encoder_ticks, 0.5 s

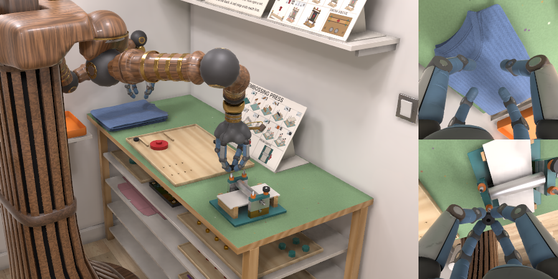R joints 80 102 -115 129 84 -63 -148, 474 -421 149, 0 1 -100, -96 -28 0, 21, tips 0 -20 179, 21 -1 179, 0 21 179, -20 0 179. L joints 62 48 -58 93 44 -116 98, 664 507 137, 0 0 -100, 0 -100 0, 70, tips 0 45 179, 45 0 179, 0 -45 179, -45 0 179. Torso joints 372. Base. Camera -706 -1750 1030, 58 71 -40, 78 -62 1
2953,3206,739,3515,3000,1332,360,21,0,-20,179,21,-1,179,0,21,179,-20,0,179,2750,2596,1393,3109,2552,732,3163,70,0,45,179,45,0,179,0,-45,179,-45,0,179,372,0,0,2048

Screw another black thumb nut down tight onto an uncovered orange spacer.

2951,3202,730,3510,2990,1331,358,6,0,-14,176,13,0,175,0,13,175,-13,0,175,2750,2596,1393,3110,2552,731,3163,70,0,45,179,45,0,179,0,-45,179,-45,0,179,372,0,0,2048
